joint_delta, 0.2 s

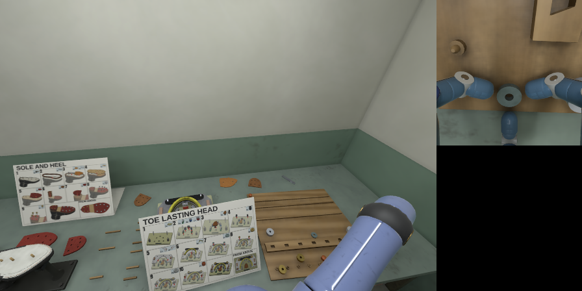R joints 63 67 -6 58 7 55 -38, 309 -556 11, 0 0 -100, 85 -53 0, 36, tips 0 -26 133, 23 13 133, -22 13 133. Torso joints 583. Base. Camera 28 136 807, 82 -14 -56, -16 -99 0

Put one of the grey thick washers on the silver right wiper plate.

R500500500500500500500488t500509500i493496500m507496500 B500500500
